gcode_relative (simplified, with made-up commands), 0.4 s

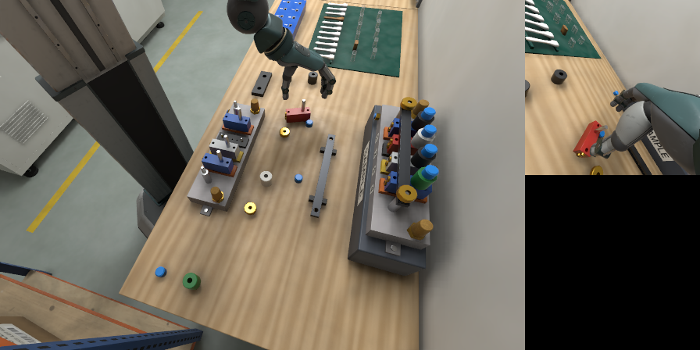R 405 304 84, 9 -2 -100, 70 71 5, 80, tips 16 -1 125, 22 94 125, 4 94 125. Base. Camera 679 -115 524, -37 34 -86, 73 68 -5

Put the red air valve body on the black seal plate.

G91 G1 X-7.2 Y-11.5 Z0.3 A-2.1 B0.5 C1.1 S79.5
